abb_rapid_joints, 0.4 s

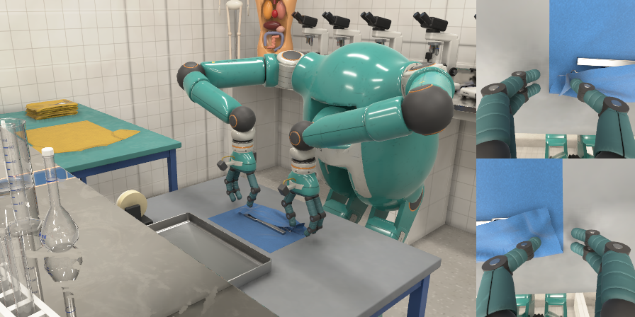R joints 98 57 -86 123 -101 75 -1, 387 -112 31, 0 0 -100, 0 -100 0, 43, tips 0 -30 145, 12 30 147, -12 30 147. L joints 104 57 -93 123 -99 71 0, 384 113 31, -1 0 -100, -1 -100 0, 43, tips 0 30 145, 12 -30 147, -12 -30 147. Torso joints 417. Base. Camera 1178 817 556, -61 -73 -31, -77 64 -1
T_ROB_R: MoveAbsJ [98.1,56.8,-86.4,123.0,-100.8,75.3,-0.8], vmax, fine, tool0;
T_ROB_R: g_MoveTo 42.6;
T_ROB_R: Set_thumb [0.0,-29.9,145.2];
T_ROB_R: Set_index [11.5,30.0,146.6];
T_ROB_R: Set_middle [-11.5,29.6,146.5];
T_ROB_L: MoveAbsJ [103.8,56.7,-93.2,123.2,-98.9,70.6,-0.1], vmax, fine, tool0;
T_ROB_L: g_MoveTo 42.7;
T_ROB_L: Set_thumb [0.0,29.9,145.3];
T_ROB_L: Set_index [11.5,-29.7,146.6];
T_ROB_L: Set_middle [-11.5,-30.0,146.6];
Set_torso [417.2];
Set_base [0.0,0.0,0.0];

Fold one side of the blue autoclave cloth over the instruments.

T_ROB_R: MoveAbsJ [96.6,62.0,-86.5,124.7,-101.2,74.2,-4.3], vmax, fine, tool0;
T_ROB_R: g_MoveTo 38.8;
T_ROB_R: Set_thumb [0.0,-29.2,145.3];
T_ROB_R: Set_index [11.5,27.8,146.6];
T_ROB_R: Set_middle [-11.5,27.7,146.5];
T_ROB_L: MoveAbsJ [102.8,61.9,-93.9,124.8,-99.3,69.6,-3.7], vmax, fine, tool0;
T_ROB_L: g_MoveTo 38.8;
T_ROB_L: Set_thumb [0.0,29.0,145.3];
T_ROB_L: Set_index [11.5,-27.7,146.6];
T_ROB_L: Set_middle [-11.5,-27.7,146.6];
